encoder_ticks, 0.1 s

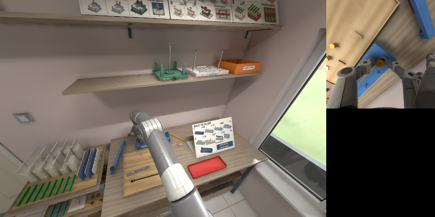R joints -11 64 -1 54 -19 73 -45, 778 137 88, 0 0 -100, 82 58 0, 22, tips 0 -26 175, 30 120 161, 0 19 177, -30 115 165. Torso joints 794. Base. Camera 26 130 886, 81 -25 -53, -29 -96 0
1918,2773,2032,2667,1835,2873,1532,22,0,-26,175,30,120,161,0,19,177,-30,115,165,794,0,0,2048

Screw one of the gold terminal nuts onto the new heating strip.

1905,2774,2005,2667,1862,2875,1653,3,0,-10,170,30,113,166,0,-3,168,-30,116,165,794,0,0,2048
